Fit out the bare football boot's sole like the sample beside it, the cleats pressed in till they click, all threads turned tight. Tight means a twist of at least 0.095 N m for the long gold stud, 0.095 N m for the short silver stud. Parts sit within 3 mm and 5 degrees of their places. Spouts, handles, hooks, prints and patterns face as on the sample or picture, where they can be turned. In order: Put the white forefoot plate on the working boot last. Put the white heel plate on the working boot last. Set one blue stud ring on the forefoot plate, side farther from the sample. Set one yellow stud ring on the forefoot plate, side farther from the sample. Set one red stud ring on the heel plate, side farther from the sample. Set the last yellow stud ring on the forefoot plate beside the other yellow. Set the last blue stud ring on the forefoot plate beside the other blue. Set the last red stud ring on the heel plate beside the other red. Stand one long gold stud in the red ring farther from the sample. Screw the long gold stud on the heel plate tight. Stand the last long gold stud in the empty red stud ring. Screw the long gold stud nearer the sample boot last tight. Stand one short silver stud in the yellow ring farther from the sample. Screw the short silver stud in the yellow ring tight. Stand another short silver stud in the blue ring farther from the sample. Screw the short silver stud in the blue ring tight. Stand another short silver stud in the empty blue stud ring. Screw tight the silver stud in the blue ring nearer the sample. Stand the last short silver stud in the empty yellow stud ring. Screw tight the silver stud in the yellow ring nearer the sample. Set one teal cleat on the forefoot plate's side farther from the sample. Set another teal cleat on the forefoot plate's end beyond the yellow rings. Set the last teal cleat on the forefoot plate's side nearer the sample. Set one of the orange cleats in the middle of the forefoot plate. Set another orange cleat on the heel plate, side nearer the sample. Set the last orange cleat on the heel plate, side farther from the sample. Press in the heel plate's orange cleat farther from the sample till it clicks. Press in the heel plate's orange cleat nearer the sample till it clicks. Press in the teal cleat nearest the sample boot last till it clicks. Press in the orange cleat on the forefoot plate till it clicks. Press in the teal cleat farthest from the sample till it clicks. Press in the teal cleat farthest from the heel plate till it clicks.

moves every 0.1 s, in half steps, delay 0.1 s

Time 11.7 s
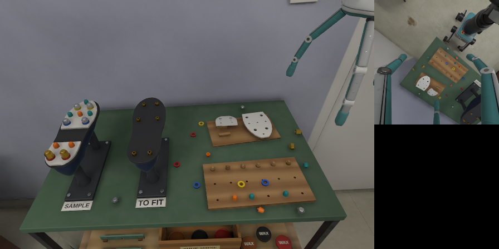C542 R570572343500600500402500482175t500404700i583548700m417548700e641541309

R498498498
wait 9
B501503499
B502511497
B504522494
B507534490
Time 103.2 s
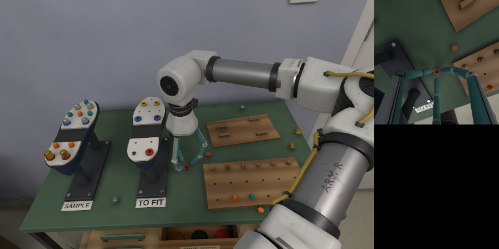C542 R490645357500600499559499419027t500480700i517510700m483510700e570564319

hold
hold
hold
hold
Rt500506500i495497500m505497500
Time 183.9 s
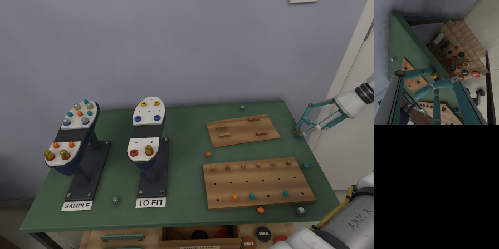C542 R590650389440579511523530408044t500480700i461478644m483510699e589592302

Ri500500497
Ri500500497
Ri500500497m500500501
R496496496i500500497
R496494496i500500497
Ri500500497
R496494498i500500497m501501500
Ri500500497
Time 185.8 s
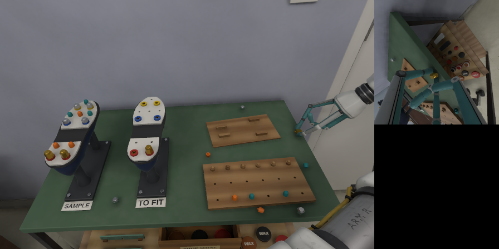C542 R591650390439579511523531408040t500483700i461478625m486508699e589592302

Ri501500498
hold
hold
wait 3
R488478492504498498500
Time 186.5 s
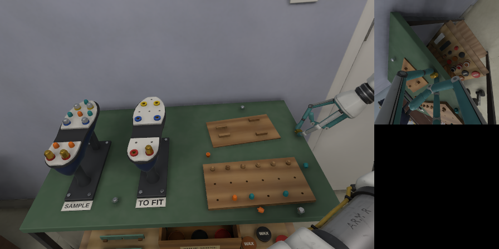C542 R591650390439579511523531408038t500484700i462478622m487508699e589592302

R478458489508494496500
R457438478518490491500
R435428470527484485500
R413428461533480479500
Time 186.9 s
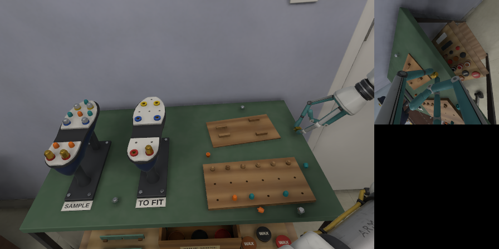C542 R587644388441580513527535410037t500484700i462478622m489509699e591590298

R399432456537478477500
R394436454537476475500
R390438452537476475500
R390440452535474475500
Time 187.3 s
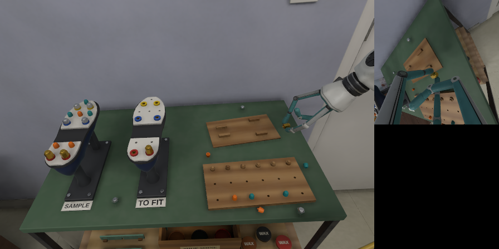C542 R573634383450584523543546422037t500484700i462478622m489509699e599588279

R390440452535474473500
R392442454533474473500
R392442454533474473500
R392442454531474471500
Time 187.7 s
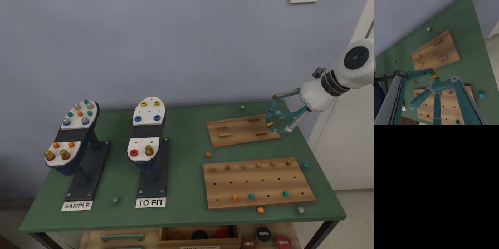C542 R556625376459585533560552439037t500484700i462478622m489509699e601589269

R392442454531474471500
R392442454531476469500
R392446454529476469500
R390450452529476467500
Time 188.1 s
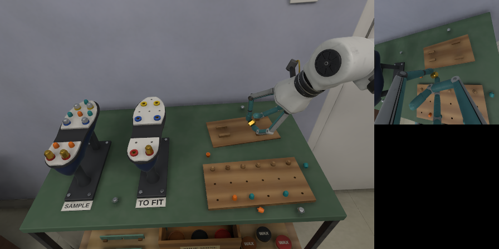C542 R540617370469585543576549457037t500484700i462478622m489509699e601589266

R388454452527474467500
R386458452525474465500
R386462452525474465500
R384468452525476465500
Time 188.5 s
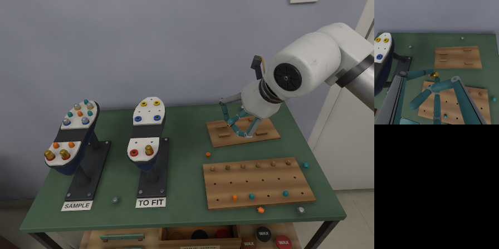C542 R523609363478583552589539475037t500484700i462478622m489509699e600585271

R384472450523476463500e468420563
R382474450523476463500e458402569
R382478450523478461500
R382480448521478461500
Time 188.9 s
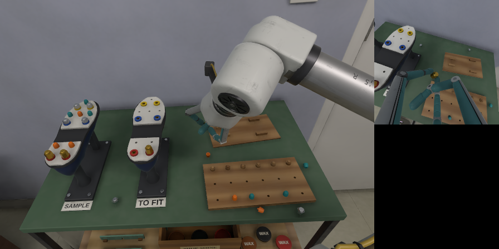C542 R505605357487579560597522492037t500484700i462478622m489509699e595573283

R382482450521478461500
R382480450519478459500e379368594
R382480450519480459500e354374599
R382480450520480457500e332384598
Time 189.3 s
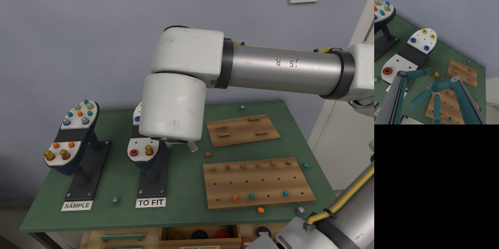C542 R487602350497573568600500505037t500484700i462478622m489509699e580553299

R382482450518480457500
R386490452517482459500
R394496454515484461500
R415510463511488470500
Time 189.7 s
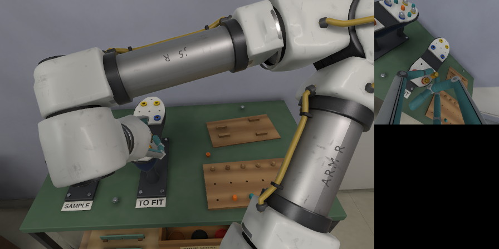C542 R470599343506565575596475514037t500484700i462478622m489509699e551533313

R441522474507492480500
R468524487
hold
hold
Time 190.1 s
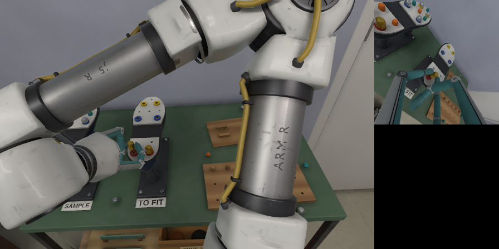C542 R460602339510561578592464517037t500484700i462478622m489509699e529525317

hold
hold
R500500496502498504500
R502502496504494508500
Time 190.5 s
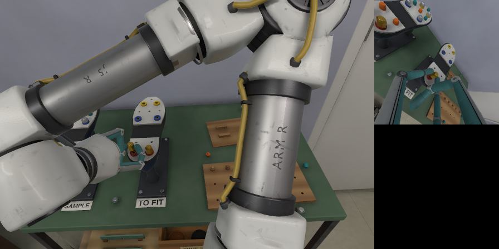C542 R460602339510561578592464517037t500484700i462478622m489509699e528525318

R506502496504492512500e542514495
R506502496504492514500
hold
hold
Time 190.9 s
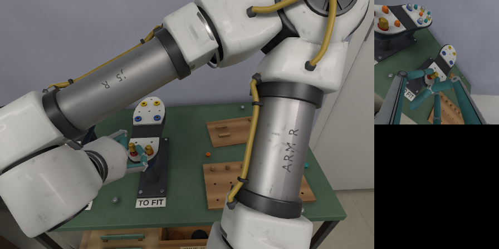C542 R461603339503560580593470520037t500484700i462478622m489509699e532526317

hold
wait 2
R498500498
R498502500
R498504500500498502500
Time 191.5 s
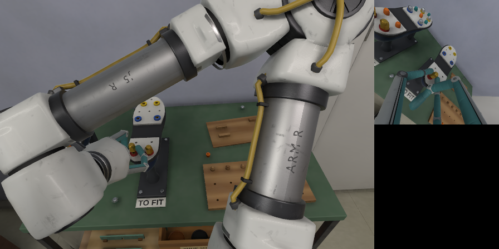C542 R461603339501560580593471520037t500484700i462478622m489509699e534527317

R498506500
R498506500
R498508498
R498508498
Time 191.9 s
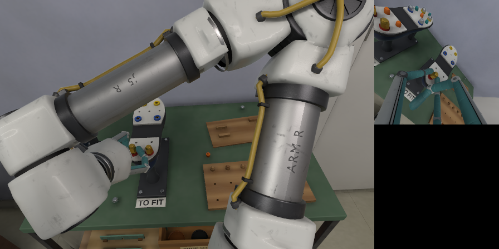C542 R461604340500560580594472521037t500484700i462478622m489509699e535528317

hold
hold
hold
Rm501497500
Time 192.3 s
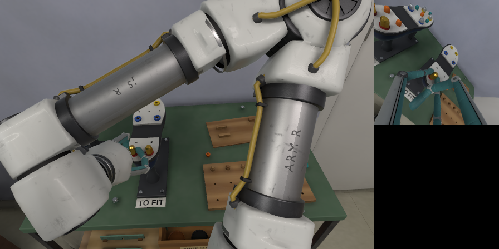C542 R461605340500560580594472521035t500484700i462478622m490508699e534528318

Rm500497500
hold
R498498498
R498494498
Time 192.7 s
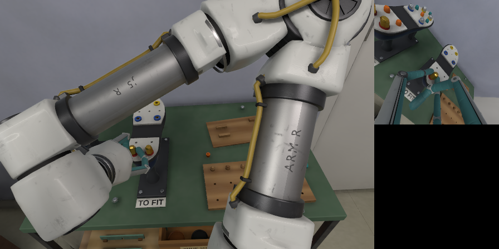C542 R461605340500560580594472521035t500485700i462478622m490508699e534528318

hold
hold
hold
R498496498
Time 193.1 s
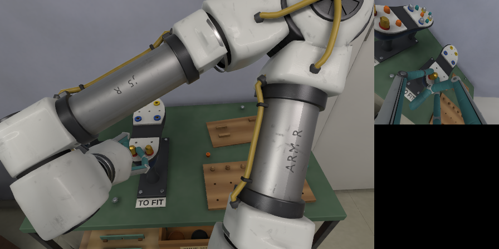C542 R461605340500560580594472521036t500484700i462478622m489508699e534528318

hold
hold
hold
R496492498
